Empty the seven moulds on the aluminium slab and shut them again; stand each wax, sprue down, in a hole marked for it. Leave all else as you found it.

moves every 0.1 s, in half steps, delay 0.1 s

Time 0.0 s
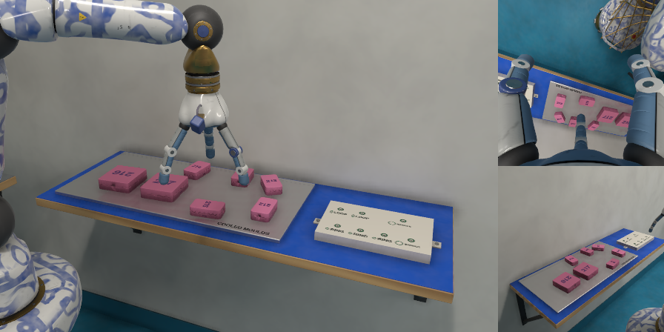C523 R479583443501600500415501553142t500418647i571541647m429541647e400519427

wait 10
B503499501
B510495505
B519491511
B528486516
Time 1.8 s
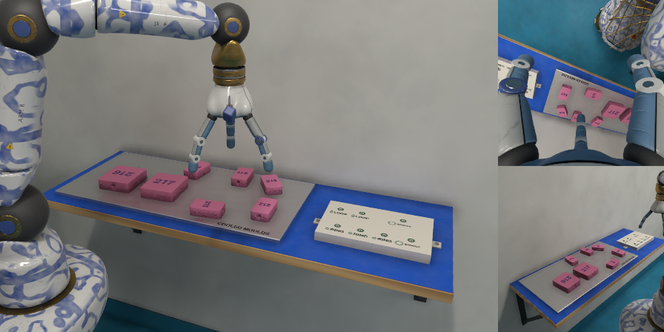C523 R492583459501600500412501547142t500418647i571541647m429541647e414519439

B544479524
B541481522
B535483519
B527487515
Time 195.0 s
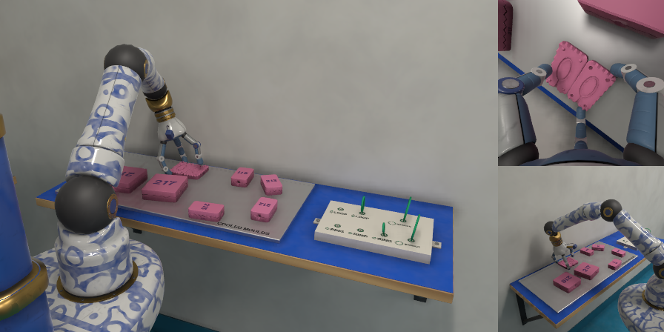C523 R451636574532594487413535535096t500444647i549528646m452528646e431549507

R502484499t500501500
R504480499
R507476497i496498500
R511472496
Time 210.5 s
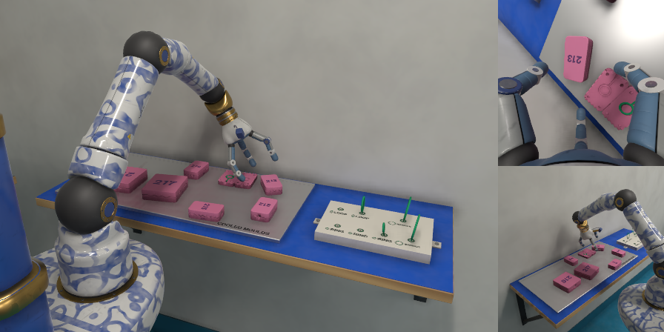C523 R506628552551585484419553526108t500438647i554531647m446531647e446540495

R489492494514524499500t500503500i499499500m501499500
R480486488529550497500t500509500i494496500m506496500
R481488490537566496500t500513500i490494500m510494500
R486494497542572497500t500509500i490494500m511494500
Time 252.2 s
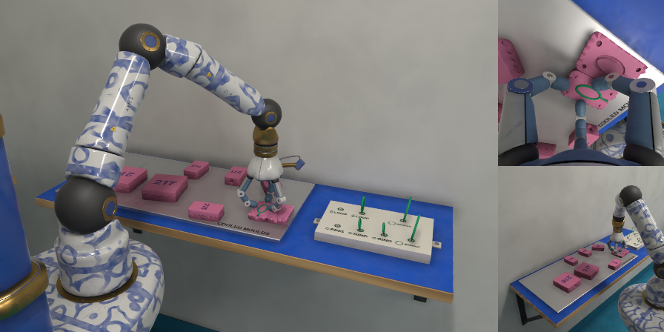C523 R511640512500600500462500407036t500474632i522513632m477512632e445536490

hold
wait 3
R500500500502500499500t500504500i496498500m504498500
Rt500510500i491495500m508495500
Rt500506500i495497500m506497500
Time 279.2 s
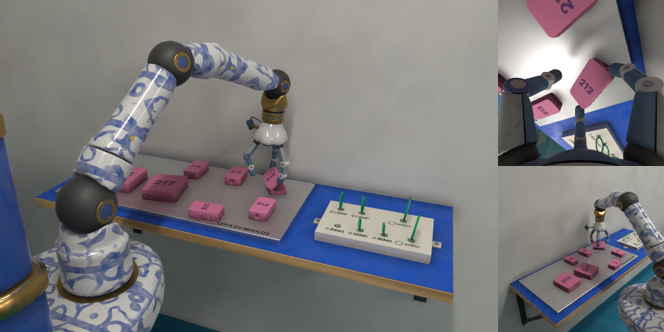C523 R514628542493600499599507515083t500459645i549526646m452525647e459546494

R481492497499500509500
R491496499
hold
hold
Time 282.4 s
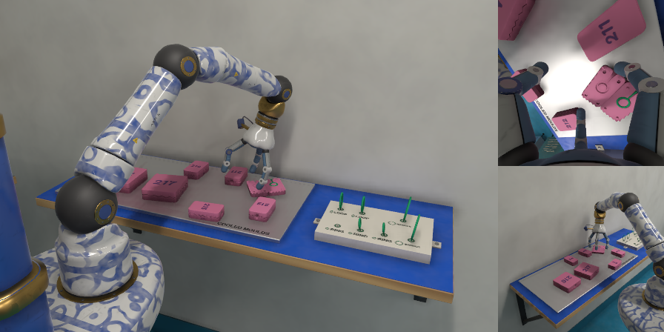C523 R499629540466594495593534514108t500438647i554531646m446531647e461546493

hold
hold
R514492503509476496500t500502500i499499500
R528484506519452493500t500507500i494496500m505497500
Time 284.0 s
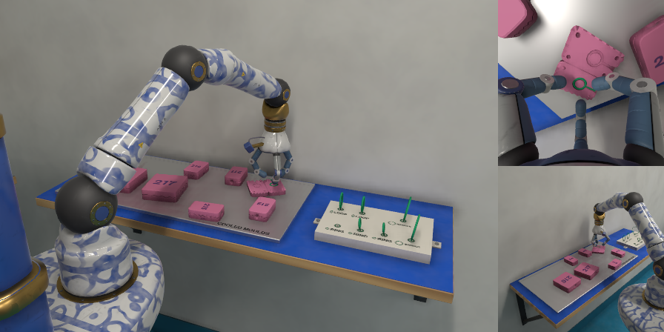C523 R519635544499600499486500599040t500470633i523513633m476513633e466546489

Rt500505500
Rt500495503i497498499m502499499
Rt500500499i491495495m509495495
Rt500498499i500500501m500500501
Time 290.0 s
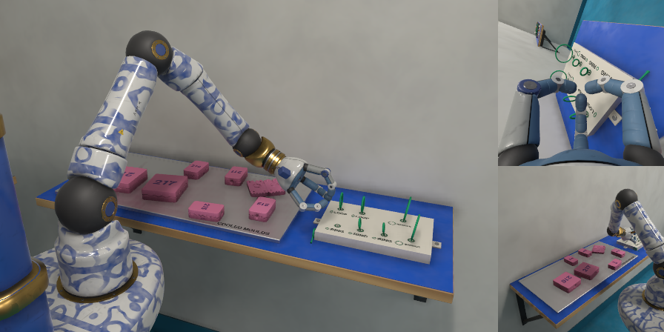C523 R549623489580541456467591526013t500484632i513508632m488507632e447540494

R488506503505490519500t500500501i500500501
R470518505511478545500t500501500m499501501
R460524507516468556500
R461528509518466557500
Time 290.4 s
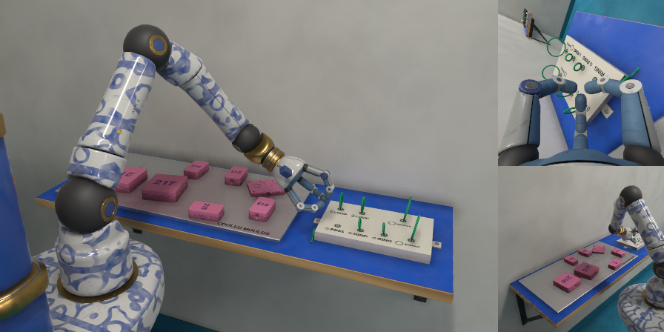C523 R546626490575555463452584526013t500485633i513507633m488507632e447535487

R473518508513476540500
R491506504507488517500
hold
hold
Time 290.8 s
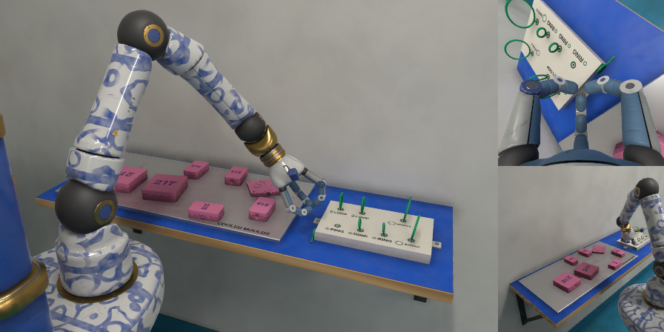C523 R540630492562576481427565521012t500486632i513507633m488507632e449528474

R500500500
Rt500504502i499500503m501499503
Rt500517506i500502512m499500512
Rt500533504i500503519m498501519
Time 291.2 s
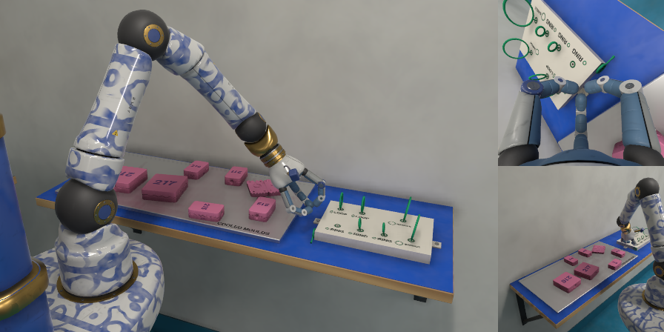C523 R540630492562577482427564522011t500488634i512507635m488507634e449528474

Rt500539497i499503517m499500517
Rt500530492i499503510m499500511
Ri498501504
Rt500504497m500499501
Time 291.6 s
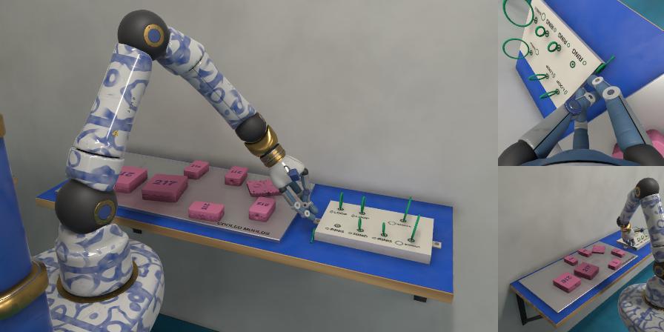C523 R540630492562577482427564522026t500526635i514512654m484509654e449528474

Rt500498502i498499499m502499498
Rt500492506i496496490m504498490
Rt500480512i497494473m503499473
Rt500473513i505499458m498502462
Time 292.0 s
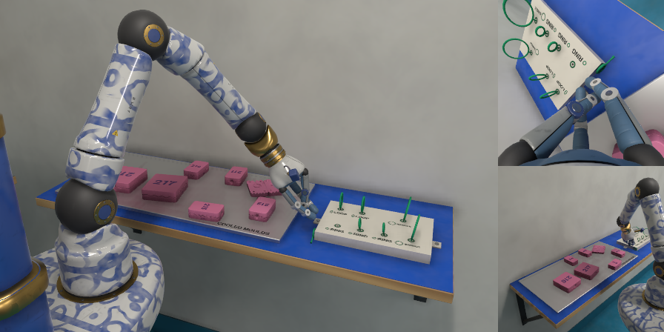C523 R540630492562577482427564522018t500526636i508509650m489506650e449528474

Rt500477510i509502464m496503464
Rt500481508i502503476m496505477
Rt500491503i502503493m497503492
Rt500497500i502502497m497502497
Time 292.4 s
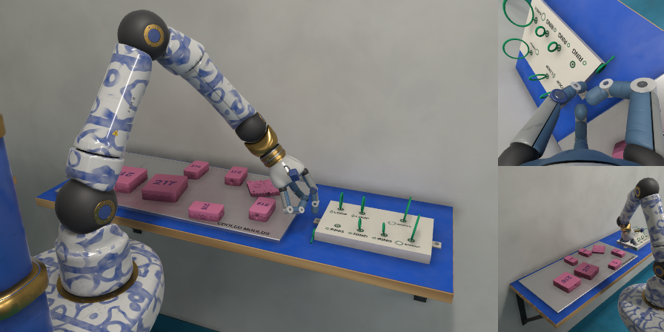C523 R540630492562577482427564522007t500502646i514508610m486508610e449528474

Rm498501498
R499512498
R500530496
R500540496
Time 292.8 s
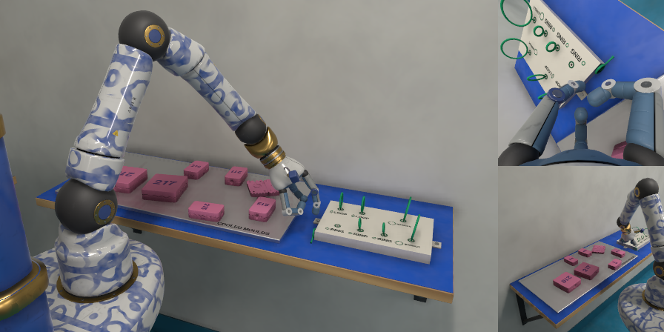C523 R540632491562577482427564522009t500500647i516510608m484510609e450528475

R500540496
R500532496
R499522498
R499510496
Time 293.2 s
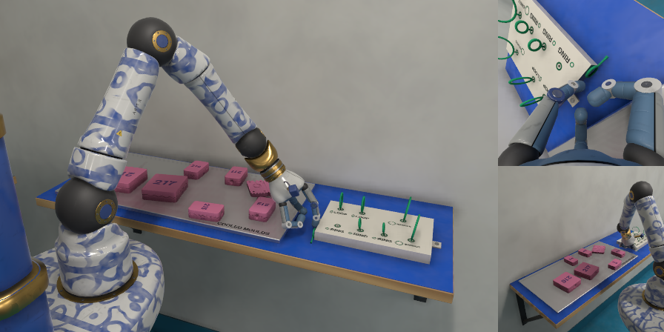C523 R540640491562577482427564522009t500500647i516510608m483510608e452532480

R498504494
R499502496
R499500498
hold
hold
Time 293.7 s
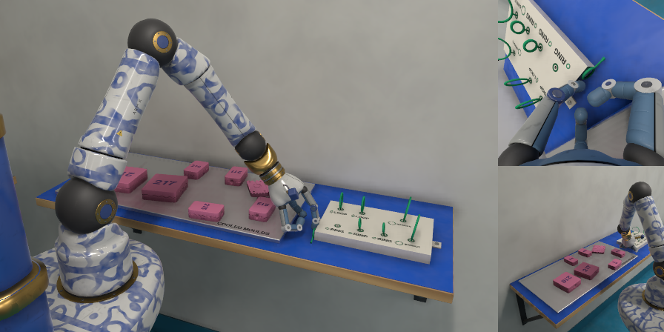C523 R540641490562577482427564522009t500500647i516510608m483510608e452533481

hold
R499500496
R497500493
R496500491
R496500489
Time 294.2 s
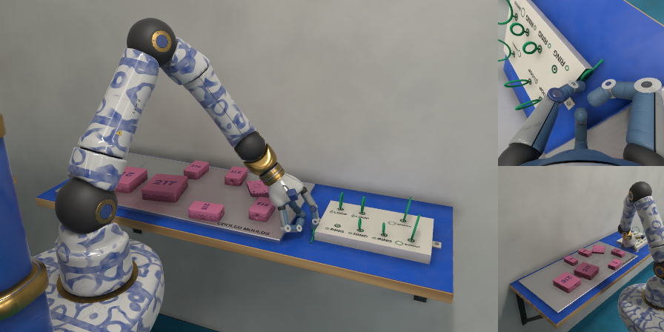C523 R539641489562577482427564522009t500500647i516510608m483510608e452532481

R496500489
R496500489
R496498489
R496498489
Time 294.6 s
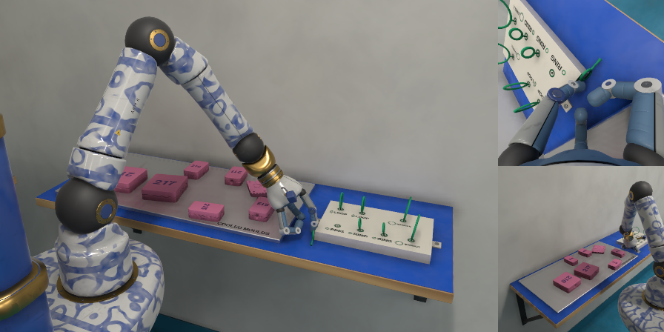C523 R538641487562577482427564522009t500500646i516510608m483510608e451532480

R496500489
R496500489
R496500489
R496500491
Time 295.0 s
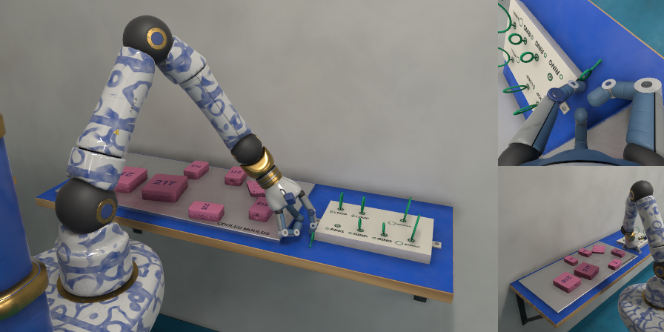C523 R537641484562577482427564522009t500500646i516510608m483510608e450531480

R496500489
R496500489
R495500493
hold
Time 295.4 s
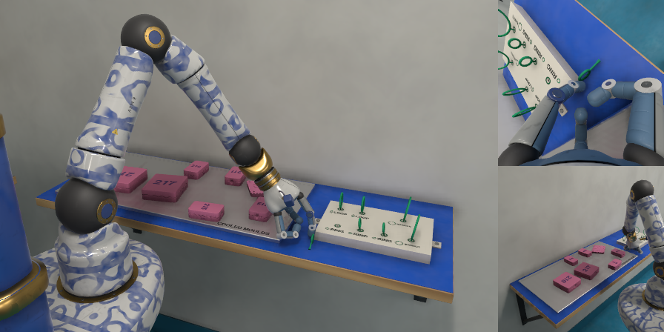C523 R536641482562577482427564522009t500500646i516510608m483510608e449530479

hold
R500486504
R500472504
R503468497
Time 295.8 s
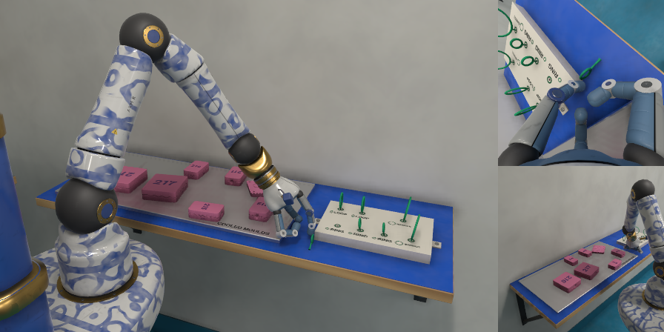C523 R536639482562577482427564522009t500500646i516510608m483510608e449530478

R508472488
R517482476
R522496468
R519510471
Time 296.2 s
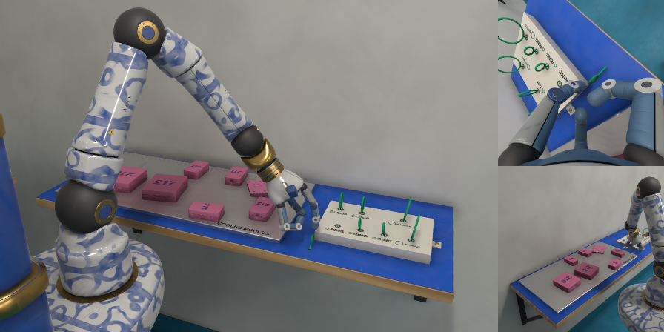C523 R539635479562577482427564522009t500500646i516510608m483510608e448527473

R512518482
R503518492
R496516500
R489508504
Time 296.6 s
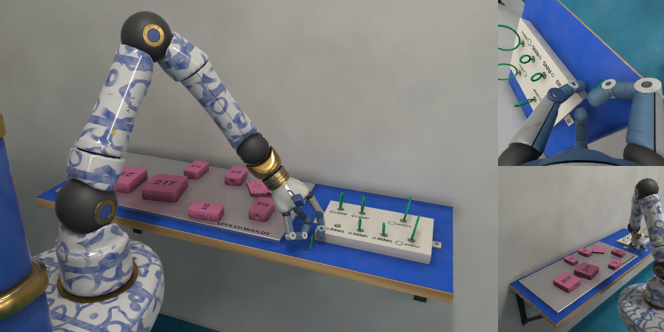C523 R541638475562577482427564522009t500500646i516510608m483510608e451529475

R485504506
R483500507
R483498507
R483496507
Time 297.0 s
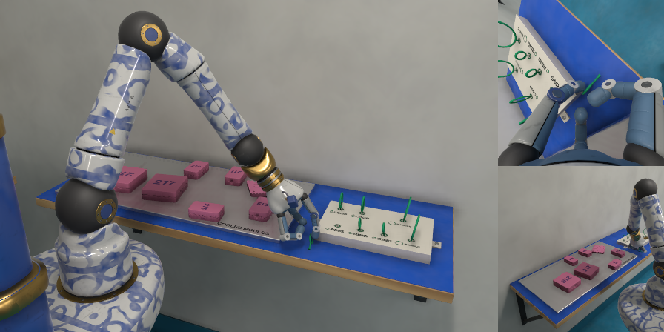C523 R537639477562577482427564522009t500500646i516510608m483510608e449529476

R485494506
R490482506
R494472507
R497480503
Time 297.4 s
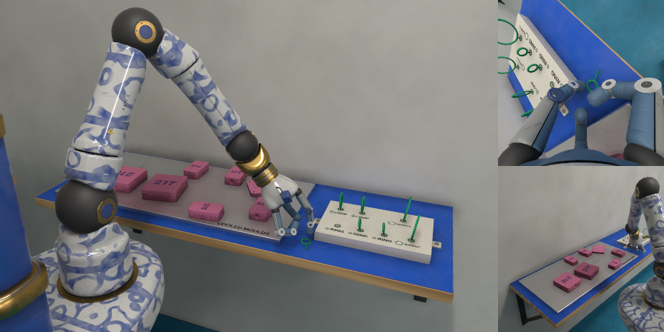C523 R535636478562577482427564522009t500500646i516510608m483510608e447527474

hold
hold
hold
R503482497505500517500
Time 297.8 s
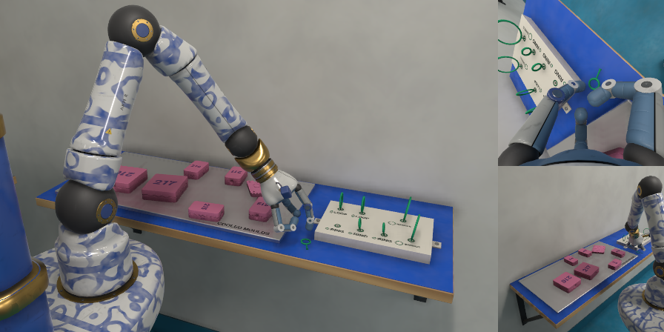C523 R534634478562577482427564522009t500500646i516510608m483510608e446526472

R505468496509502535500
R507476495516502552500
R506492500520500563500
R507502502524498568500
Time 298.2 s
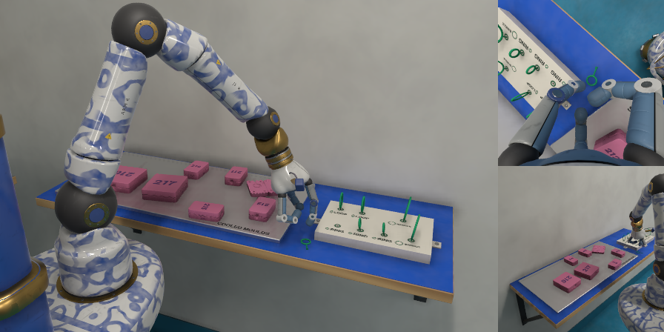C523 R534631477543589485415545526009t500500646i516510608m483510608e451524461

R505508502524498566500
R503508503517500543500
R503502501507500519500
hold
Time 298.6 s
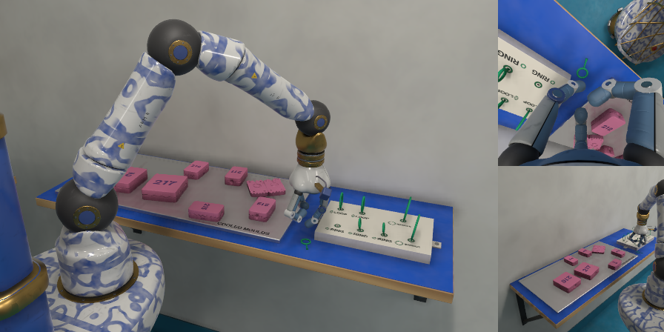C523 R534632478501600500404501529009t500500646i516510608m483510608e467530455

hold
hold
Rt500490504i503501509m498501509
Rt500466509i516509529m485509529
Rt500444506i538522538m462522538
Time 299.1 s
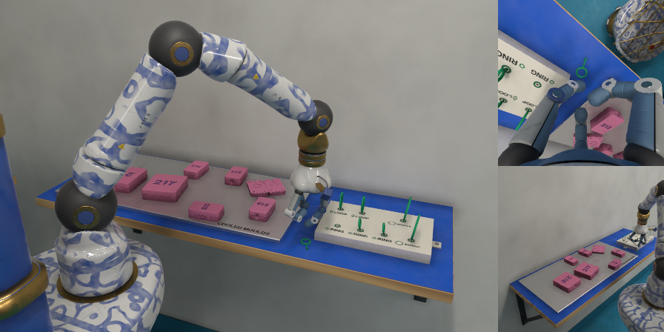C523 R534632478500600500404500528011t500498647i516510610m483510610e468531455

Rt500438499i546527528m454527528
Rt500450492i540523510m460523510
hold
R500500500
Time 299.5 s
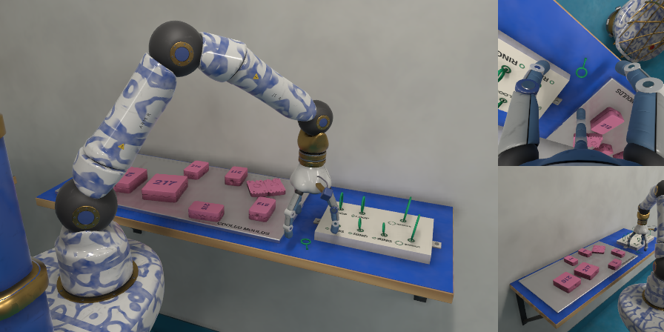C523 R534632478500600500404500528125t500431652i561536648m438536648e468531455

Rt500496498m497502499
R500498500500502500500t500503499i498499500m502499500
R500488500500522500500t500510500i493496500m507496500
R500476500499546498500t500513500i490494500m510494500
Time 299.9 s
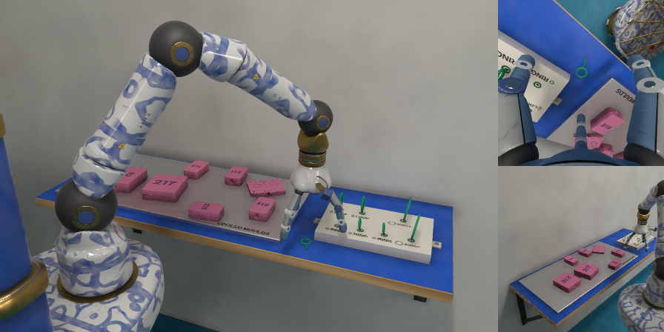C523 R534632478500600500404500529142t500420647i570540647m430540647e468531455

R500476500499566498500t500511500i490494500m509494500
R500486500500576500500i490494500m509494500
R500494500500582500500t500504500i490494500m509495500
R500496500498582501500t500504500i490494500m510495500
